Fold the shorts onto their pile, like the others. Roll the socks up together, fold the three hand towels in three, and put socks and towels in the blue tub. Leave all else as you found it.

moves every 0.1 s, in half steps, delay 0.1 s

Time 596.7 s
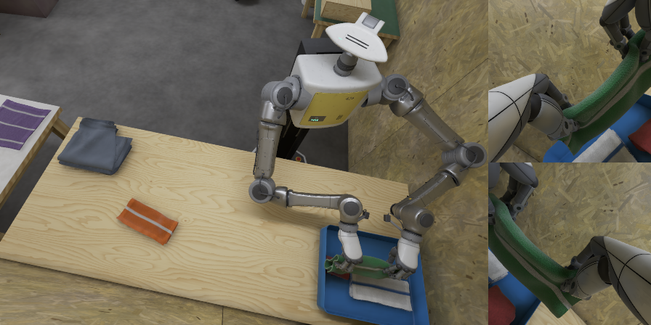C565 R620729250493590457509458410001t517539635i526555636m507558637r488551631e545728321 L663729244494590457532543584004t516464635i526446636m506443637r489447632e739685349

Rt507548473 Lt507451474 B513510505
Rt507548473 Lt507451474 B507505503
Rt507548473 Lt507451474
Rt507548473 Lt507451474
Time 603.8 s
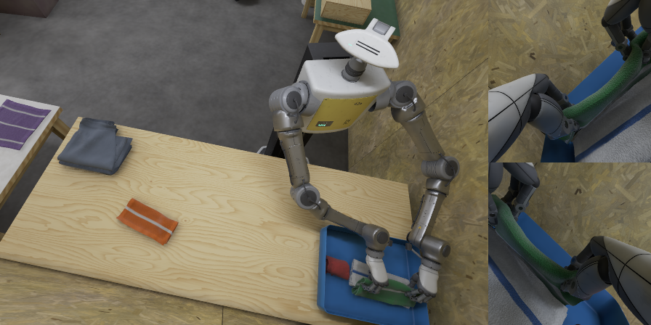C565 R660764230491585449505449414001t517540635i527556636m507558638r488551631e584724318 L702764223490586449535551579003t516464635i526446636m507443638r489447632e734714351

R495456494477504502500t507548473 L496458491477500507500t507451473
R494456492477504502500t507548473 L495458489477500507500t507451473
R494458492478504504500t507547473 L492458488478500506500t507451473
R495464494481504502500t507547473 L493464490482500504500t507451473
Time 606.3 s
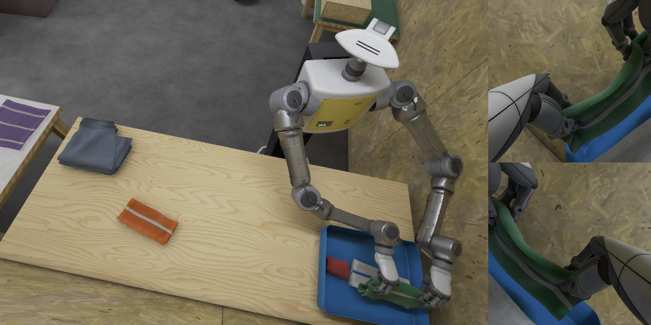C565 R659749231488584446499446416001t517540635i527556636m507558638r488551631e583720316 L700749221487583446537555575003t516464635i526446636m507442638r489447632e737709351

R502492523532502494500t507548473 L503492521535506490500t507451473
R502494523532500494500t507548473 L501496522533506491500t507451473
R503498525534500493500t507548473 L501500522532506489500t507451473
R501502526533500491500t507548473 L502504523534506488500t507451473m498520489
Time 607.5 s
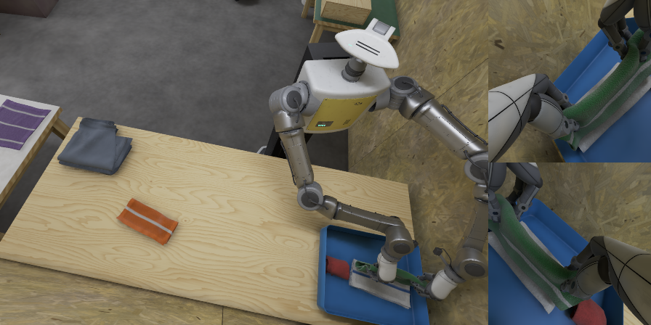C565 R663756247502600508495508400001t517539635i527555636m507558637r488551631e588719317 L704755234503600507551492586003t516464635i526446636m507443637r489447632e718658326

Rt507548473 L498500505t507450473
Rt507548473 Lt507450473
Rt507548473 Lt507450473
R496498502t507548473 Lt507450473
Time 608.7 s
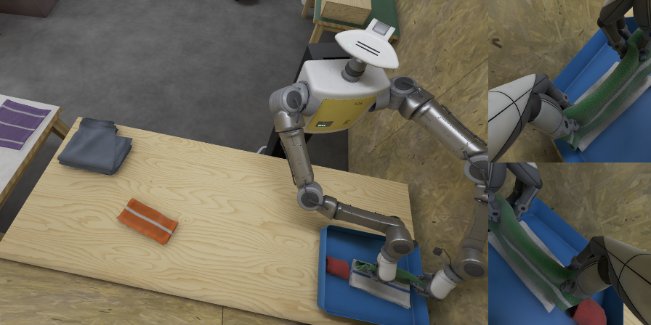C565 R663756247502600508495508400001t517539635i527555636m507558637r488551631e588719317 L704756235503600508551492586003t516464635i526446636m507443637r489447632e718658326

Rt507548473 L497498504502500499500t507450473e514536507
R497498504502500499500t507548473 L500498504t507450473e519544509
Rt507548473 Lt507450473e519548509
Rt507548473 Lt507450473e517544508
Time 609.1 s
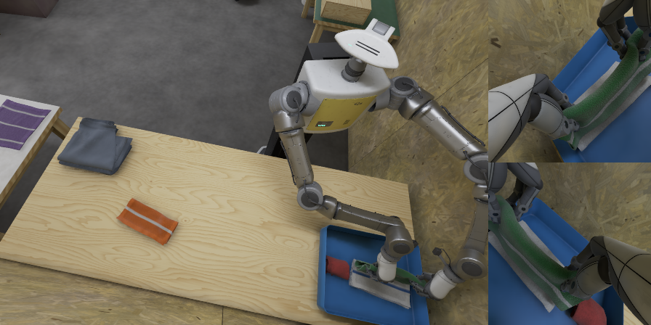C565 R662756247503600508495509400001t517539635i527555636m507558637r488551631e588718317 L704756235503600508551492586003t516464635i526446636m507443637r489448632e723664329

Rt507548473 Lt507450473e512546507
Rt507548473 Lt507450473e511544506
Rt507548473e506496499 Lt507450473e519570513
Rt507548473 Lt507450473e521584517
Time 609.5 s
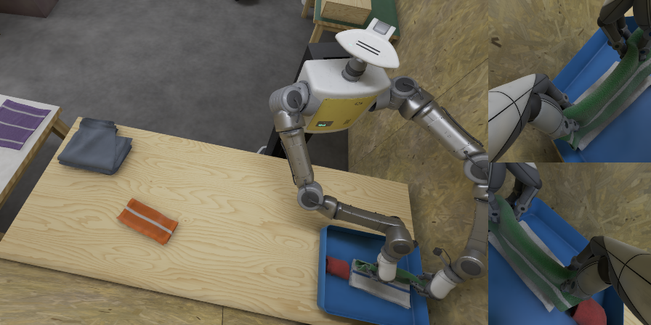C565 R662756247503600508495509400001t517539635i527555636m507558637r488551631e588719317 L704756235503600508551492586003t516464635i526446636m507443637r489448632e724665329

Rt507548473 Lt507450473e512572512
Rt507548473 Lt507450473e500556504
Rt507548473 Lt507450473e495550503
Rt507548473 Lt507450473e492546502
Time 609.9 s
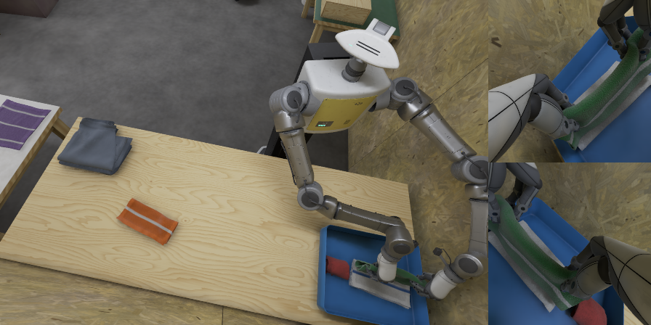C565 R663756247503600508495509400001t517539635i527555636m507558637r488551631e588719317 L704756235503600508551492586003t516464635i526446636m507443637r489448632e728677333

Rt507548473 Lt507450473
Rt507548473 Lt507450473
Rt507548473 Lt507450473
Rt507548473 Lt507450473
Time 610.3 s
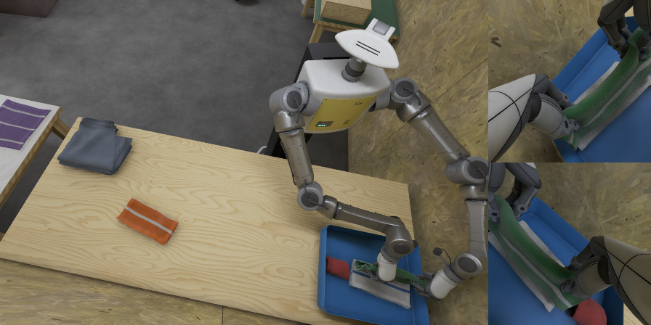C565 R662756247503600508495509400001t517539635i527555636m507558637r488551631e588719317 L704756235503600508550492586003t516464635i526446636m507443637r489448632e729682334

Rt507548473 Lt507450473
Rt507548473 Lt507450473
Rt507548473 Lt507450473
Rt507548473 Lt507450473
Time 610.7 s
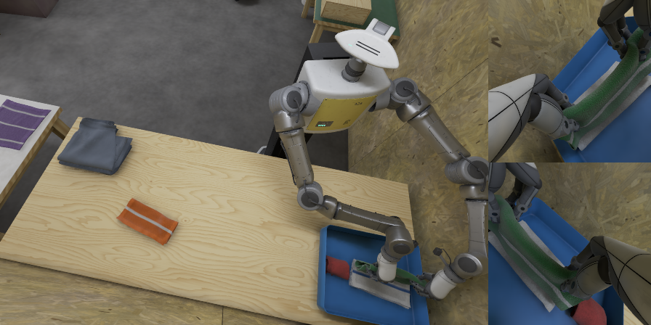C565 R662756247503600508495509400001t517539635i527555636m507558637r488551631e588719317 L704756235503600508551492586003t516464635i526446636m507443637r489448632e729682334

Rt507548473 Lt507450473
Rt507548473 Lt507450473
Rt507548473 Lt507450473
Rt507548473 Lt507450473
Rt507548473 Lt507450473
R498498505t507548473 L499496507t507450473 B501500500
R499498512t507548473 L500496513t507450473 B504499500
R500498518t507548473 L502496519t507450473 B508497500
R501498522t507548473e496502502 L503498521t507450473 B510496500
R500500524t507548473 L501500526t507450473 B512496500
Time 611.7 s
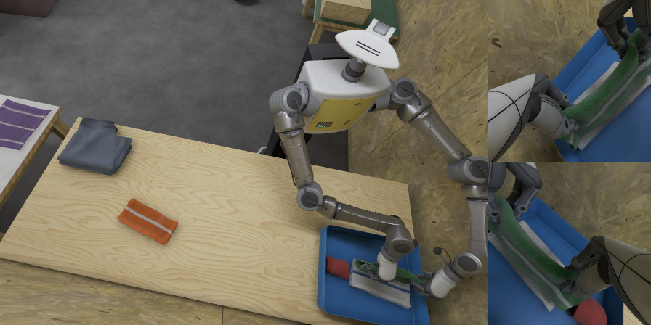C565 R663756248503600508495508400001t517539635i527555636m507558637r488551631e587720315 L704755235503600508551492586003t516464635i526446636m507443637r489448632e731681333

R502498528t507548473 L501498530t507450473 B513496500
R504496531t507548473 L504496531t507450473 B513495500
R503496530t507548473 L506496531t507450473 B513495501
R501498526t507548473 L502496528t507450473 B512496501
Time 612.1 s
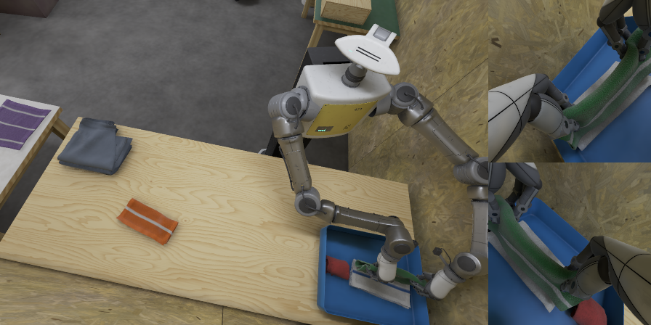C565 R663756247503600508495508400001t517539635i527555636m507558637r488551631e585722311 L704756235503600508551492586003t516464635i526446636m507443637r489448632e735679332

R500498520t507548473 L501496522t507450473 B509497500
R501498515t507548473 L499498516t507450473 B506498499
R499496512t507548473 Lt507450473 B504499500
Rt507548473 Lt507450473
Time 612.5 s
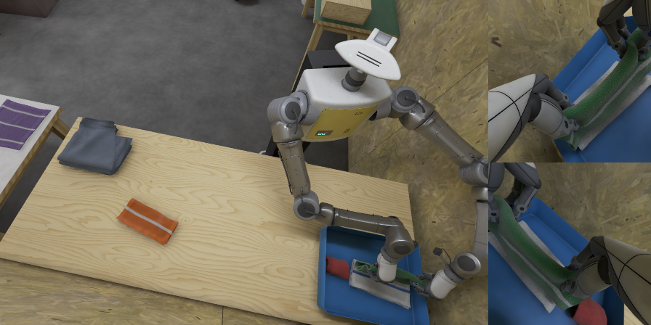C565 R663756247503600508495508400001t517539635i527555636m507558637r488551631e584724308 L704756235503600508550492586003t516464635i526446636m507443637r489448632e738677331

Rt507548473 Lt507450473
Rt507548473 Lt507450473
Rt507548473 Lt507450473
Rt507548473 Lt507450473
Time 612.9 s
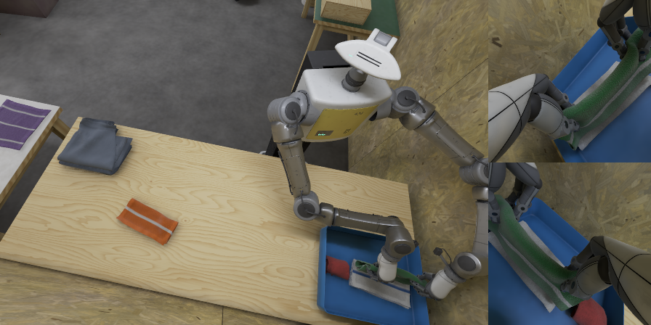C565 R663756247503600508495509400001t517539635i527555636m507558637r488551631e585724308 L704756235503600508550492586003t516464635i526446636m507443637r489448632e738677331

Rt507548473 Lt507450473
Rt507548473 Lt507450473
Rt507548473 Lt507450473
Rt507548473 Lt507450473
Rt507548473 Lt507450473
Rt507548473 L496498502t507450473
R496504502t507548473 L496504502t507450473
R497512499502500499500t507548473 L498512501502500499500t507450473
R497520499504500498500t507548473 L497520499504500498500t507450473
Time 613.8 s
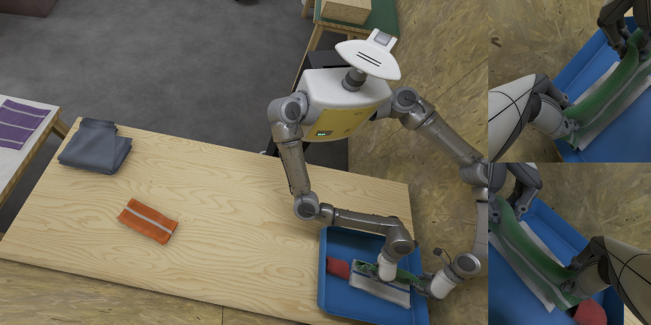C565 R663757247503600509495509400001t517539635i527555636m507558637r488551631e585724308 L704757235503600508551491586003t516464635i526446636m507443637r489448632e737678330

R497526499505500497500t507548473 L498526496505502497500t507450473
R496528497505500497500t507548473 L497528495505502497500t507450473
R496528495505502497500t507548473 L497526495505502497500t507450473
R495526494505502497500t507548473 L495526494505500497500t507450473
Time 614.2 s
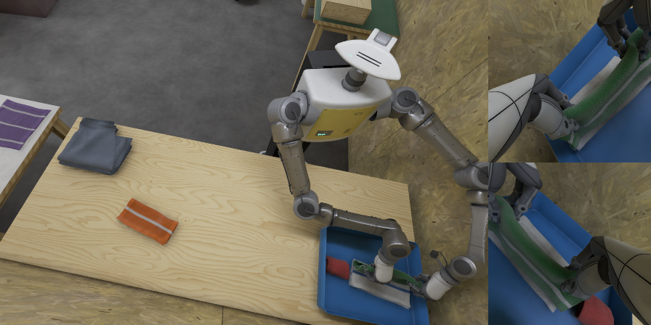C565 R663762246504599512495512401001t517539635i527555636m507558637r488551631e585725309 L704762234504599511551488585003t516464635i526446636m507443637r489448632e734682328

R494526492505500497500t507548473 L496526491505500497500t507450473
R494524487505500497500t507548473 L494524487507502497500t507450473
R492522484505502497500t507548473 L494520483507502497500t507450473i491526486
R491518482505502497500t507548473 L492518479505502497500t507450473
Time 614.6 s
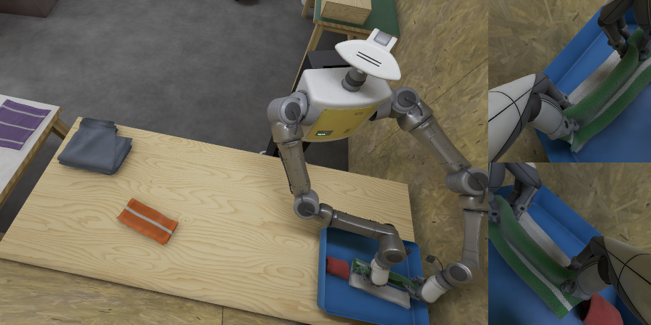C565 R662768244505599516495516402001t517539635i527555636m507557637r488551631e586726309 L704768231505599516551484584003t516464635i526446636m507443637r489448632e728687324

R491518482505500497500t507548473 L491518482t507450473
R493514486t507548473 L491512486503500496500t507450473
R493508490t507548473 L494508492t507450473
Rt507548473 Lt507450473
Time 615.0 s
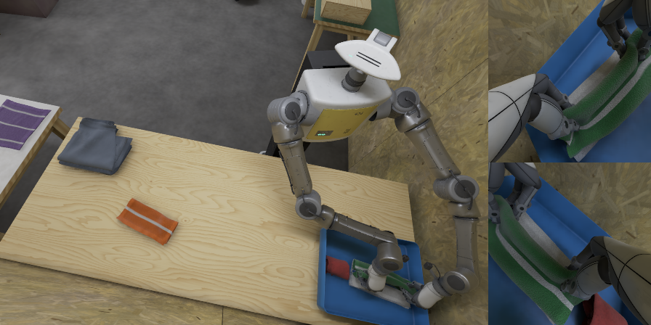C565 R661772240506598520494520402001t517539635i527555636m507558637r488551631e587724309 L702772227506598519552480583003t516464635i526446636m507443637r489448632e719692319

Rt507548473 L496498502t507450473
Rt507548473 Lt507450473
Rt507548473 Lt507450473
Rt507548473 Lt507450473
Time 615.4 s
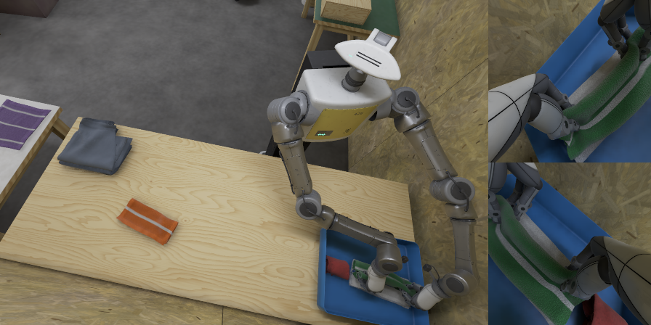C565 R661773240506598519494520402001t517539635i527555636m507558637r488551631e587724309 L702773226507598519552480583003t516464635i526446636m507443637r489448632e717693318

R496500500t506543478i492476488m498484492r500503500 L497498504500500500500t506455477i493522488m499516491r500498500
R497498499t502521490i497495496m499500496r500509500 L497496504t502476490i497504497m500500496r500487501
R496496497t498492498i500516500m499514499r500522502 L497496499t499504498i500481501m501484499r500477501
R496496495498500501500t497481499i499523500m499518499r500523500 L496494497498500501500t497516499i501475501m502481499r500473501
R494496492t496476500i499523498m500518498r500516499 L494494496t497520500i499477499m501482498r500487499
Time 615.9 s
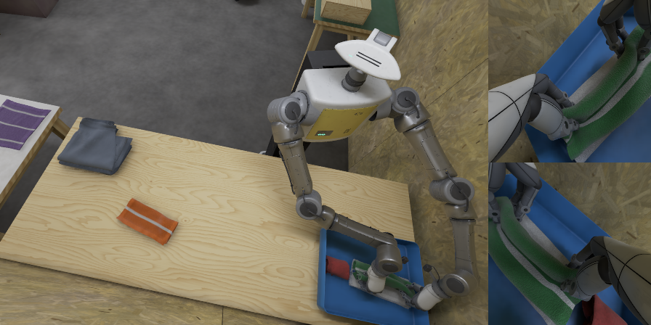C565 R661773239506598520494520402005t517540633i526561636m507563636r488561632e587723309 L702773226506598519552480583008t516462634i526440636m506437636r489436632e716693317

R495494494i498515498m500515498r500510499 L494494496t497516500i498485498m501485498r500492499
R495494494498500501500t499495500i499505499m500507499r500507500 L494494496498500501500t499505500i499496499m501493500r500497499
R495494494496500502500m500501501 L494492496496500502500m500499501
R495494494496500502500t500503501r500502500 L495492498t500498500
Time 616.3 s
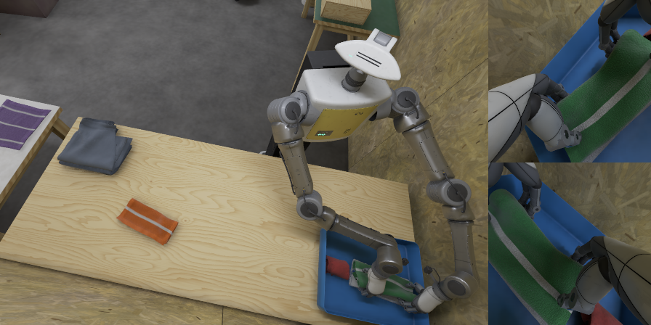C565 R660772237506598518494519402049t513518634i525583634m506583634r488580632e587722308 L702772224505598518552481583049t513482634i524417635m507417635r489419632e713694316

R496494495496500500500t500504500i500501500m500501500r500499500 L495492498496500500500i500501500
R495494494496500500500t501509499i500498500m500500499r500496500 L494492496494500501500i500501500
R493494494496500502500t501513498i500495500m500498499 L495492498
R494492496496500502500t501510499 L495492498496500502500
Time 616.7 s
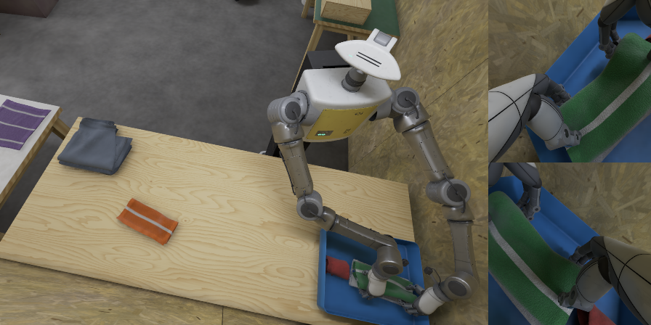C565 R660772235505599516494516401043t514523634i525582635m506582635r488580632e587722308 L701771222505599515552484584045t514480634i525418636m506419636r489418632e713694316

R495494498t500504499r500498500
R497496499497500499500t499500500m500498500r500497500 L495494503
Rr500497500
Rt499497501m500499501
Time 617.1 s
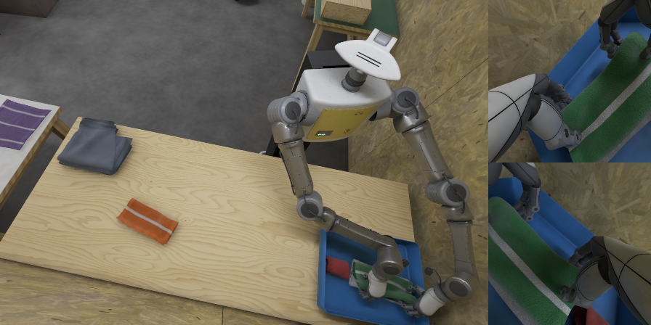C565 R659771234504599513494514401031t515531633i525577635m506579634r488576632e587722307 L700771221504599514552486584045t514480634i525419636m506419636r489418632e712695316

Ri500501500
Rr500499500
hold
Rr500499500
L496494506
Rt500499501 L497494508
hold
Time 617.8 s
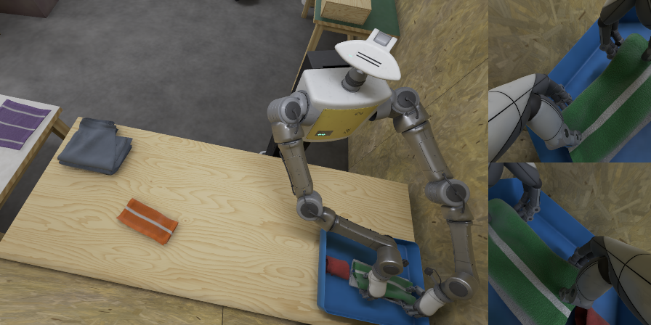C565 R659771234504599513494514401034t515529634i525578635m506579635r488574631e587722307 L700771221504599514552486584045t514480634i525419636m506419636r489418632e713694316

Rt500499500 L496496506
Ri500499501m500499500r500499500
hold
Ri500499500
R496496500498500501500 L496494502496500500500
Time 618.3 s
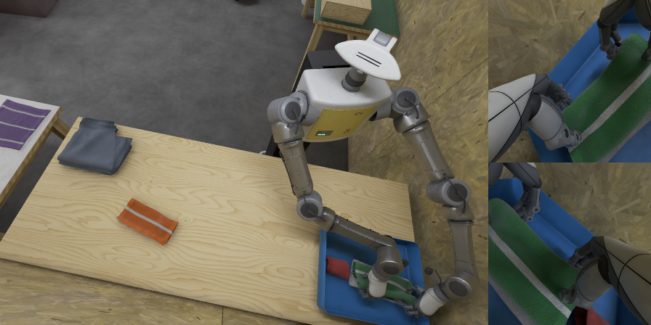C565 R659771234504599513494514401034t515527634i525577636m506578635r489573631e587722307 L700770221504599514552486584045t514480634i525419636m506419636r489418632e713694316

R494494496495500503500 L495494498494500501500
R494492492491500504500 L493492494490500502500
R495490489488500503500 L492492493488500503500
R494490492488500503500 L494492492488500503500
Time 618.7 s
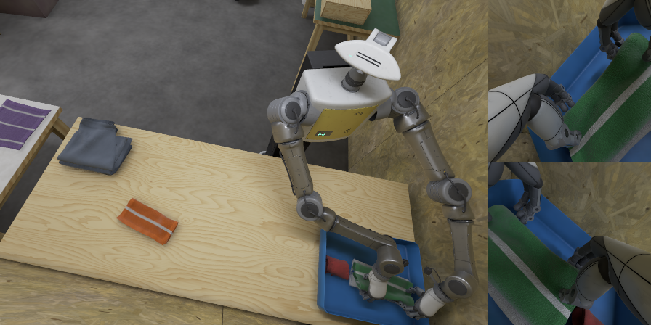C565 R659770231502600508494508401034t515527634i525577635m506578635r489573631e587721307 L699770218502600507552492585045t514480634i525419636m506419636r489418632e715694317

R493492494490500502500 L495492494490500502500
R495494498
R497496499
hold
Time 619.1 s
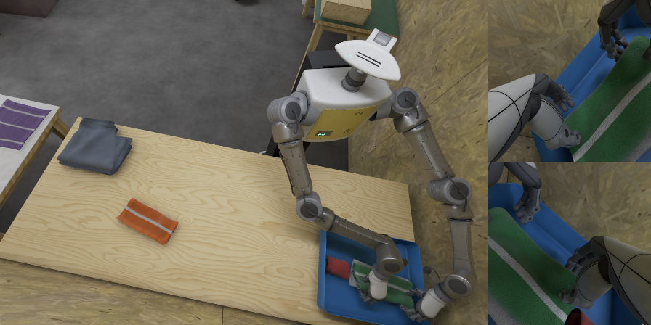C565 R658769230501600503494504400034t515527634i525577635m506578635r489573631e586722307 L699769217501600503552497585045t514480634i525419636m506419636r489418632e716695318

Rt499495500i500502500m500502500r500507500
Rt499493500i500504500m500504500r500509500
R497498504m500503500
hold
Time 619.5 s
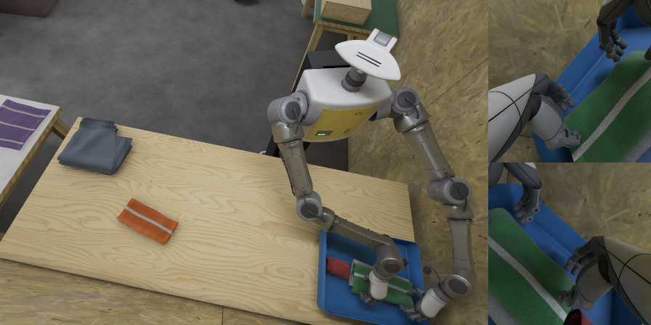C565 R658769230501600504494504400042t514522634i525580635m506580635r488580632e586722307 L699769217501600503553497585045t514480634i525419636m506419636r489418632e716695318

hold
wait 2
R497484504498500501500 L495482504498500501500
R497468504496500502500e498486490 L495468504496500502500
R495452504494500501500 L496448506496500500500
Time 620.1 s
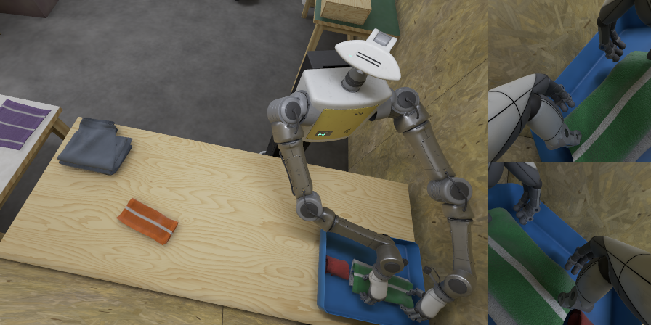C565 R658768230501600503494503400044t514520634i525581635m506581635r488582631e586722307 L699768217501600503553497585045t514480634i525419636m506419636r489418632e717694318

R494440505 L494438507496500500500
R487434506496496502500 L489432510495498503500
R482434509496492502500 L484434514
R476438511496490502500 L482438517498496501500
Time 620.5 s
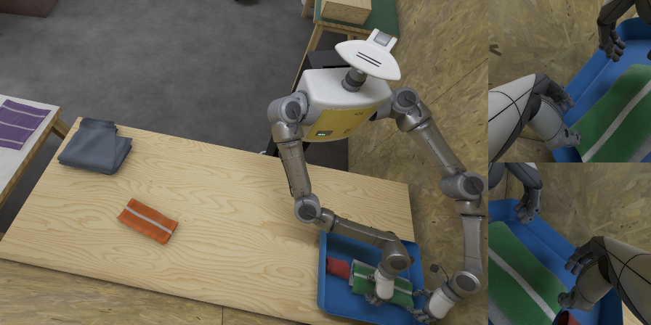C565 R656755231500600499496499400044t514520634i525581635m506581635r488582631e581719303 L698755218500600499552501585045t514480634i525419636m506419636r489418632e726683322

R470442512498492501500 L476438520498496501500
R467444514498492501500e466488483 L475440523498498501500
R467444514498492501500e460478477 L475444523498498501500
R472452511e463468473 L478454519
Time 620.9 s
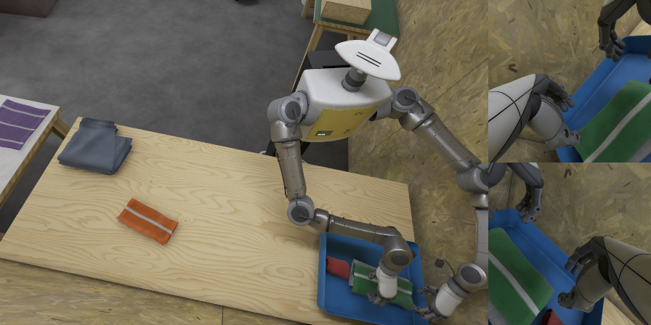C565 R651744233499600497501497400044t514520634i525581635m506581635r488582631e575719301 L694744221500600497550503586045t514480634i525419636m506419636r489418632e731675324

R479466508500496500500e470468474 L484466514
R489482505e484478485 L491482509
Re497490495 L497492504498500501500
R499498503
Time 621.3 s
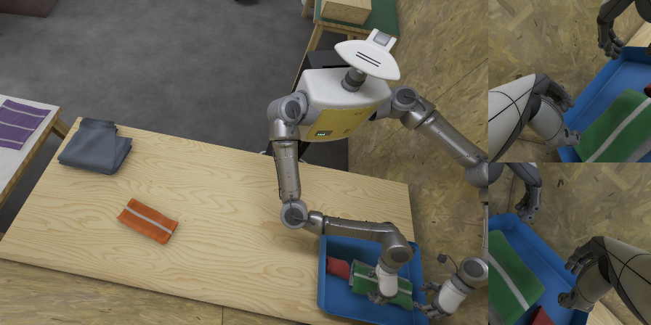C565 R647737234499600496504496400044t514520634i525581635m506581635r488582631e568714297 L691737224500600497549503587045t514480634i525419636m506419636r489418632e733669325

L497498504500500500500
hold
Re506498499 Le489488490
Re506498499 L496498502e483468488
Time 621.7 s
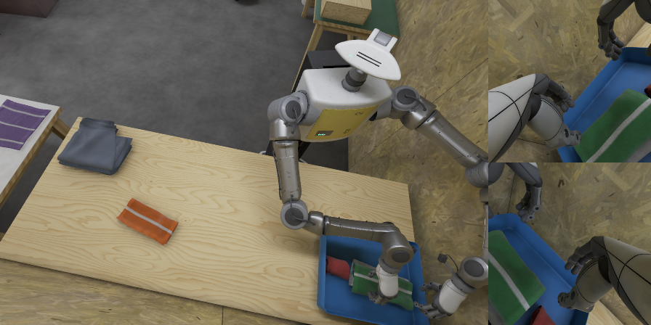C565 R647737234499600496504496400044t514520634i525581635m506581635r488582631e568713297 L691737224499600496549504587045t514480634i525419636m506419636r489418632e733668326

Le480460485
Le481464489
Le478466486
Le479470488
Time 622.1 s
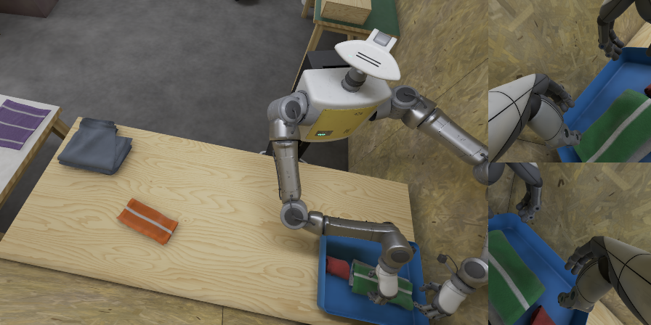C565 R647737234499600496504496400044t514520634i525581635m506581635r488582631e568713297 L691737223499600496550504587045t514480634i525419636m506419636r489418632e730657324

Le476470487
Le477472489
Le477476489
Le477480489
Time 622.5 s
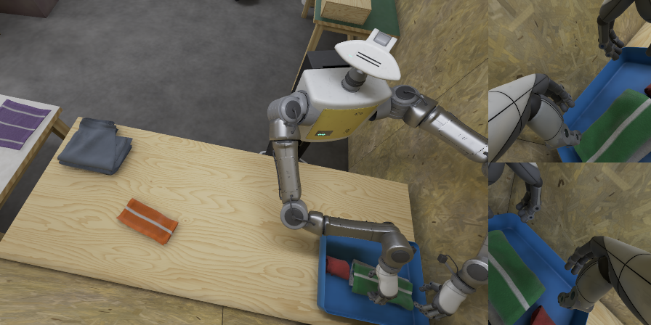C565 R647737234499600496504496400044t514520634i525581635m506581635r488582631e568714297 L691737223499600496550504587045t514480634i525419636m506419636r489418632e727651322

Le475478490
Le473482486
Le473480489
Le472482487
